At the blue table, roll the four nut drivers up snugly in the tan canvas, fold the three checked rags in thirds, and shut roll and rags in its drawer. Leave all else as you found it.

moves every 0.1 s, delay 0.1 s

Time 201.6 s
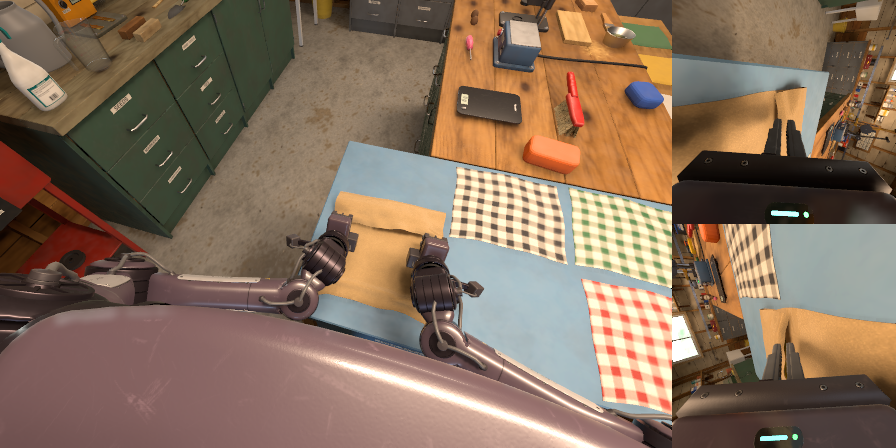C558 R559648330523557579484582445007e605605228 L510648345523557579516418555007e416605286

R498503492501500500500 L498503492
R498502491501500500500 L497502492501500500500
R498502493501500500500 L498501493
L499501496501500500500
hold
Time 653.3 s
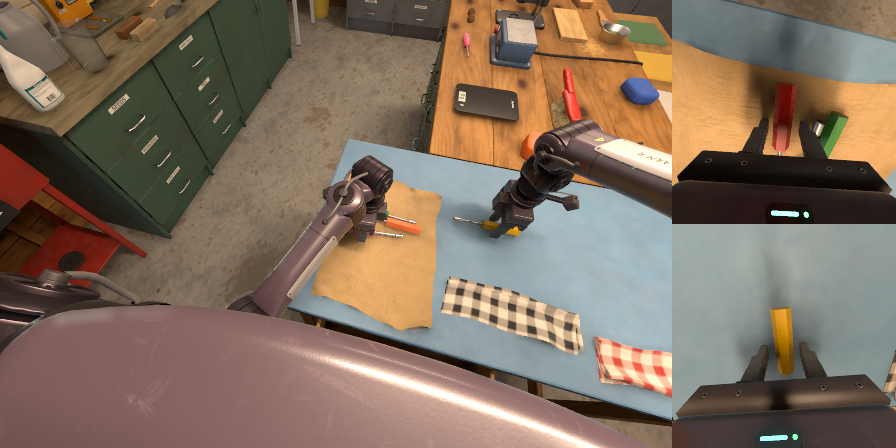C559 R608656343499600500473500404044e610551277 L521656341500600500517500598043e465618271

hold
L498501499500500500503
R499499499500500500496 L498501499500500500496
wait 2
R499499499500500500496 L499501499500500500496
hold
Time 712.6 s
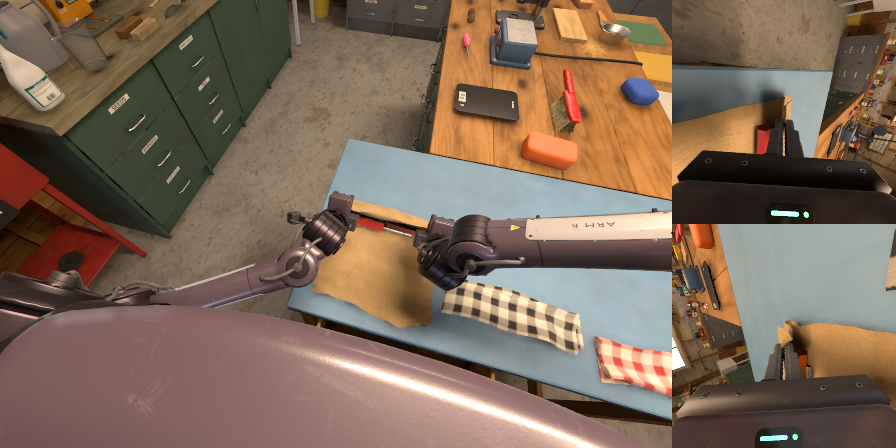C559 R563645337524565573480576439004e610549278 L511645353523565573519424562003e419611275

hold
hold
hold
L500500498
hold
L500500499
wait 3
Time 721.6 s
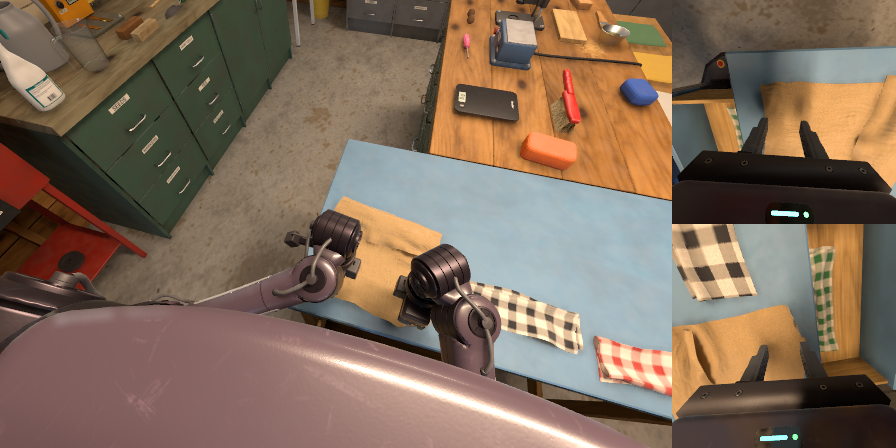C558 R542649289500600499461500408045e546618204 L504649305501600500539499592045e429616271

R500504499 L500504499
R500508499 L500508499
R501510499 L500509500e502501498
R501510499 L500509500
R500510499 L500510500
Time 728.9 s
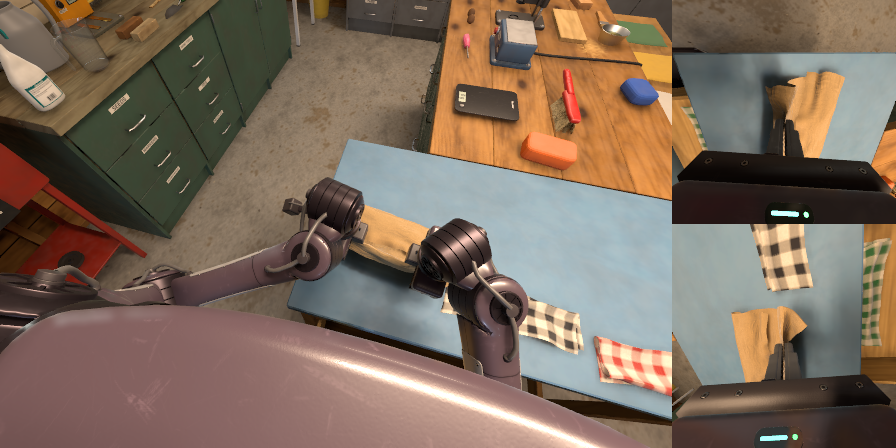C558 R548630306511596527462529412003e557621214 L510630323511596527537471588002e429612283

R506486519 L505486518502500499500
R506488519 L507488519
R506491520 L507491520
R507492521 L507492521
R508493521 L507493521
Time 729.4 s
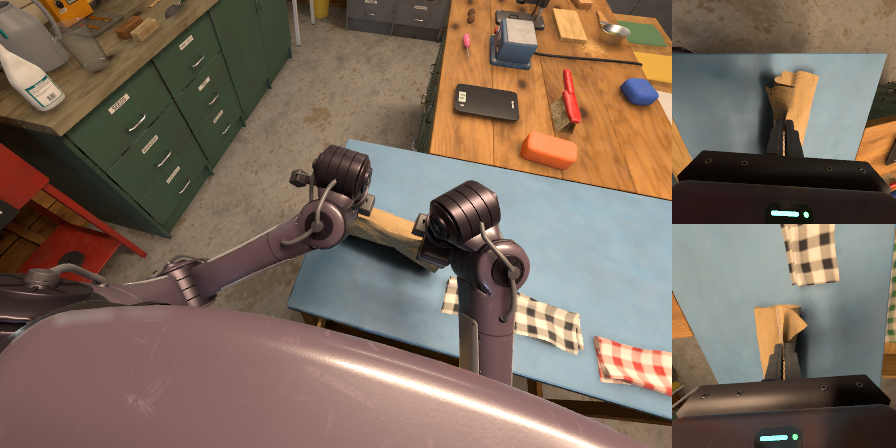C559 R551623317512595528463531412003e553621227 L513623335512595529537469588002e437612287

R507495520 L507495521500500501500
R507498520499500500500 L507497520499500501500e519497509
R507500520498500501500 L507499519498500501500e519497508
R506501519498500501500 L506501519498500501500e520497506
R506501518498500501500 L506501519498500501500e520497505
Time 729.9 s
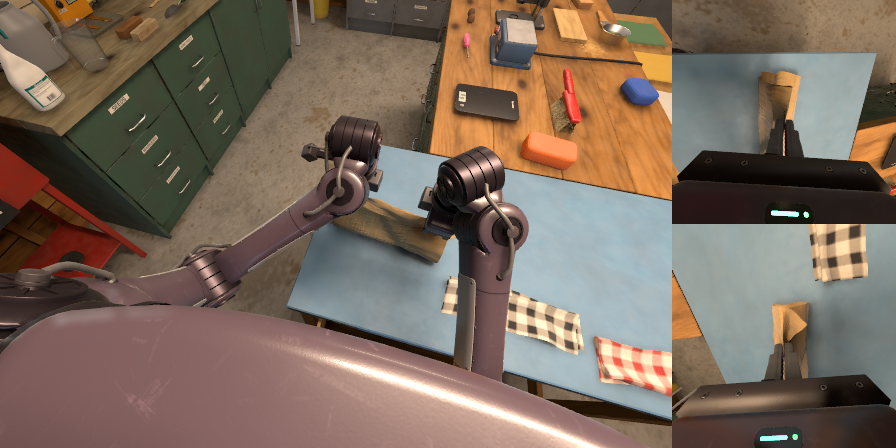C559 R555622329511596526462528412003e552619240 L517622347511596526537472588002e447611291

R506501517498500501500 L506501517498500501500e519497505
R503500510 L504500509e512498503
Le504499501
R500499498 L499499499
hold
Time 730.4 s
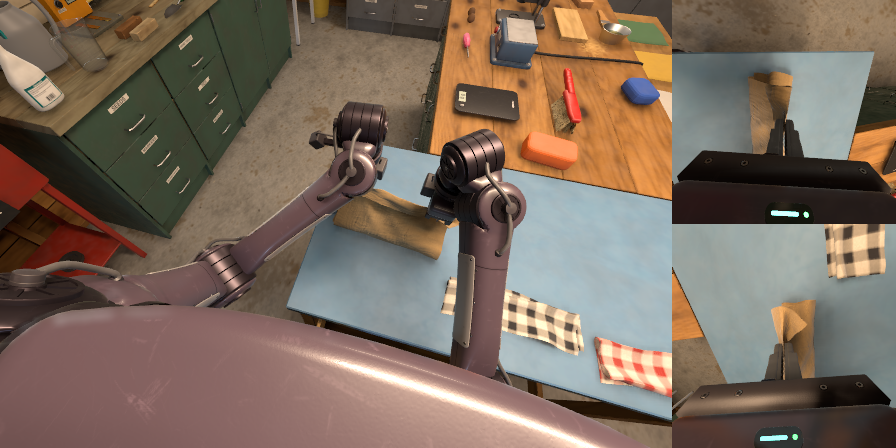C559 R557623335510597523462525411003e552617247 L519623352510597523538475589002e453610293

hold
L500499499
hold
hold
R500500500 L500500500
R502503506499500500500 L501503505499500500500
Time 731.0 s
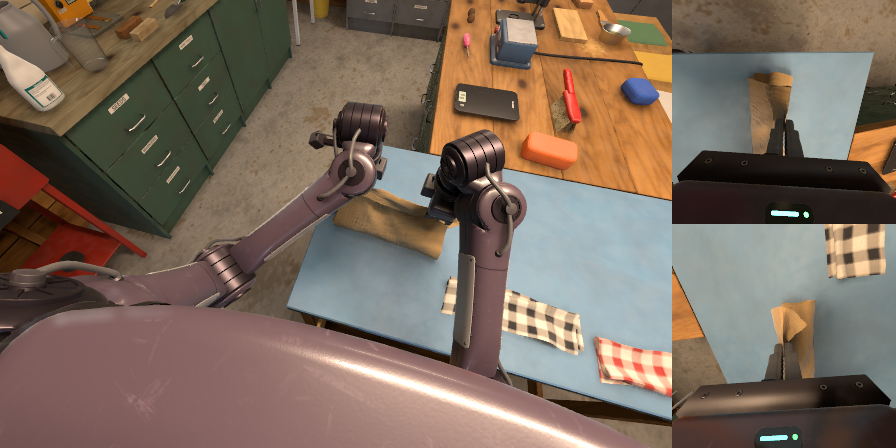C559 R557623335510597523462525411003e552617247 L519623353510597524538475589002e453610293

R504506512498499501500 L503506511498499501500
R505507516497499502500e507495515 L505507514497499501500
R505507516497499501500e510495515 L505507514497499501500
R505507514498499501500e507494514 L504507512498499501500
R504507513498500501500 L504507511498500501500
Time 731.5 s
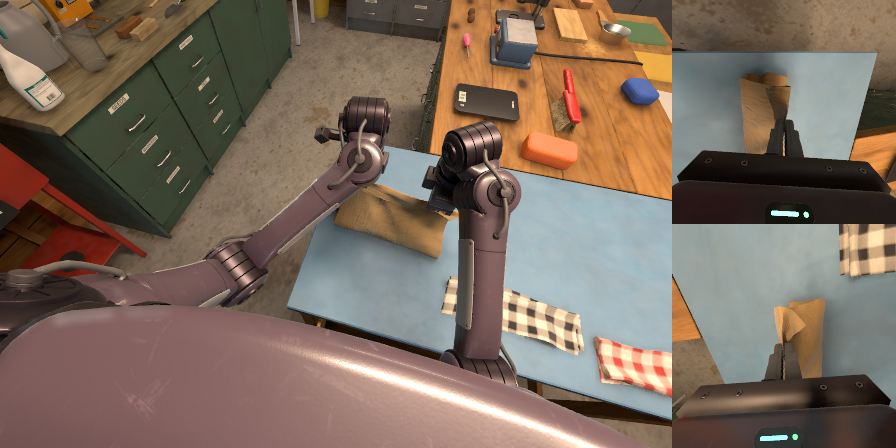C559 R560626342508598519463521409003e555615252 L521626359508598519537479591002e460609294

R503508512497500501500 L503508511497500501500
R503510511497500501500 L503509511497500501500
R503510511497500501500 L504510511497500501500
R504511510497500502500 L504511510497500502500
R503511508497499502500 L503511509497499502500
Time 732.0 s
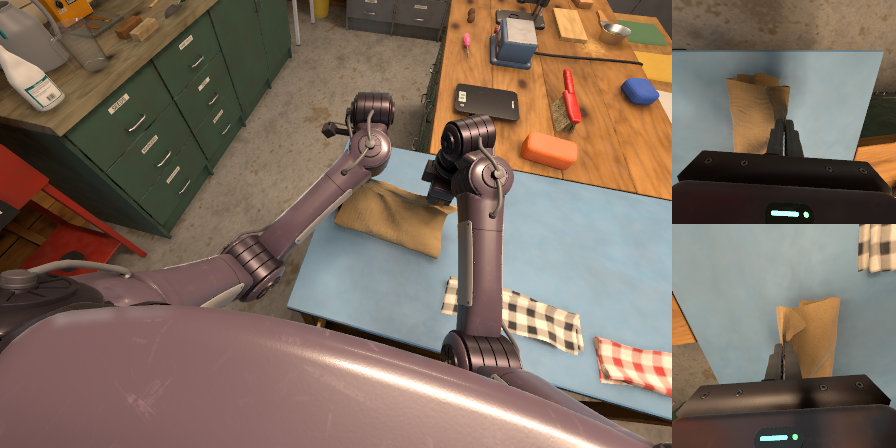C559 R562632349506599513463514408003e557612259 L523632366506599513537486592002e467606295

R502511507496499501500 L502510507497499501500
R502510506496499501500 L501511506497499501500
R502511506497499501500 L501511506497499501500
R501512505498499501500 L501511505497499501500
R501511504498500501500 L501511504497500501500
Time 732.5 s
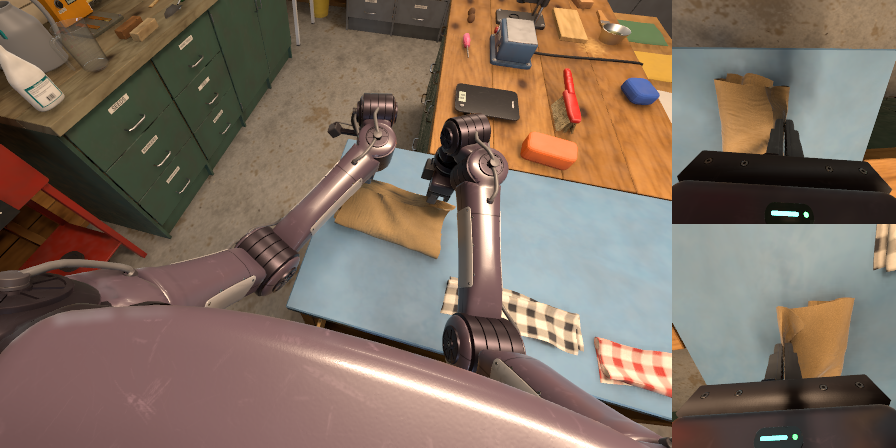C559 R563639354503600506464507407003e557609264 L525638370502600507536493593002e474603297

R501511503497500501500 L501511503498500501500
R501511502 L500511502498500501500
R501510501499500501500 L500510501
R500509500 L500508500
R499508500499500500500 L500508499499500500500
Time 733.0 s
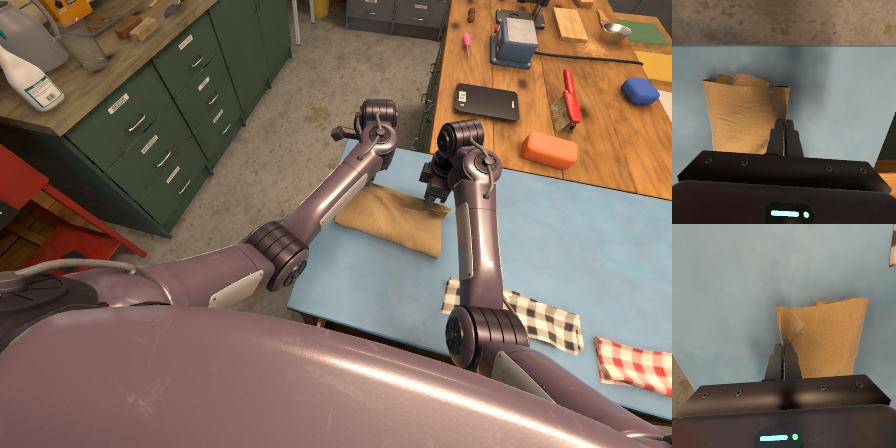C559 R564645356501600502464502407003e558607266 L525645372501600502536498593002e478600297

R499508499 L499508499
R500508499 L499508500
R500508498 L499508498
R499507497 L499507497
R499506496 L498506497
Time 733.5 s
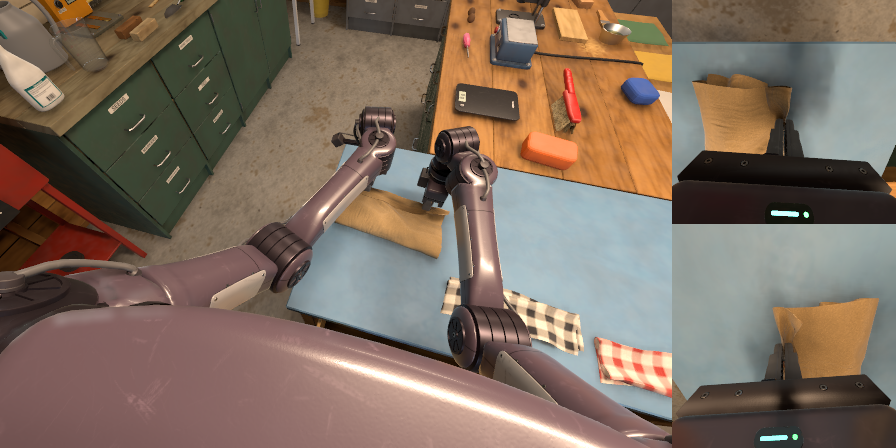C559 R564650356500600501464501407003e559608266 L526650372501600501536499593002e479600296

R499506496 L498506496
R499506497 L498505496
R499503498499500500500 L499503498
hold
R499499499
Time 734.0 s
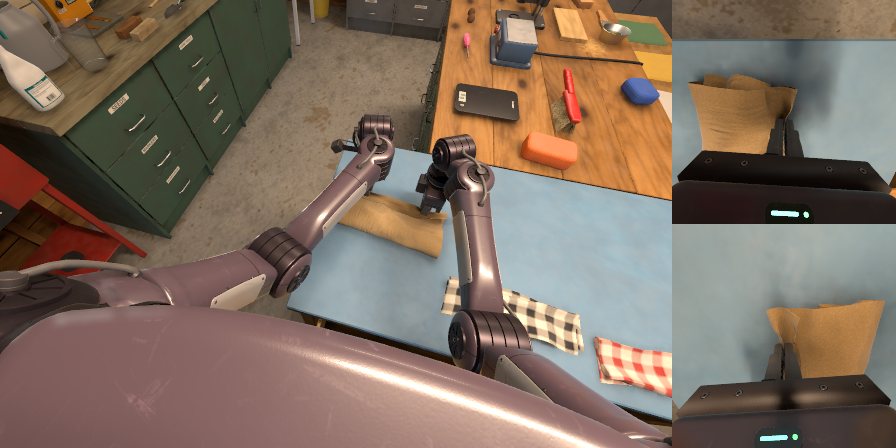C559 R564654355501600501464501407003e559608265 L525654371501600501536499593002e479601295

hold
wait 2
R499499499 L498499499
hold
hold
R499499498
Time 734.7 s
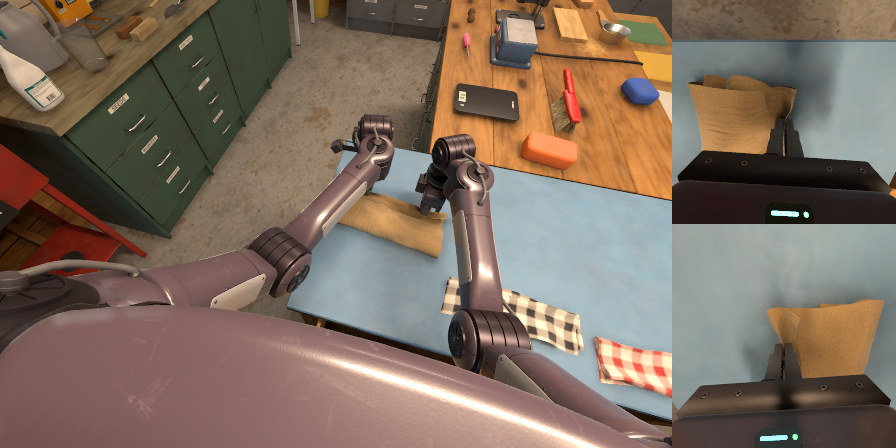C559 R564654355500600500464500407003e559608265 L525654372501600501536499593002e479601295

hold
hold
hold
R499499499500500500507 L499499499500500501506
hold
R500499499
